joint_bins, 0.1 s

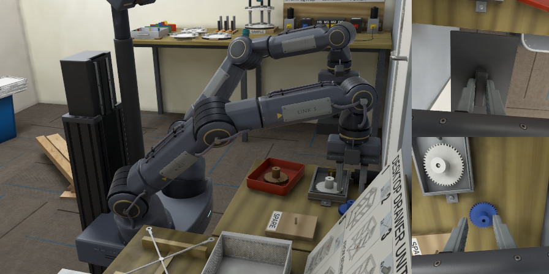R joints -13 50 12 38 -28 99 -72, 607 -127 75, 1 0 -100, 100 0 1, 38. L joints -6 34 14 49 -28 103 -77, 544 208 143, 0 0 -100, -100 0 0, 15. Torso joints 272. Base. Camera 626 -1105 598, -33 86 -38, 94 34 -5

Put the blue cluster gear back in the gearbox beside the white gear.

129 129 128 126 128 129 127 88 128 128 128 128 128 128 128 1 128 128 128 128
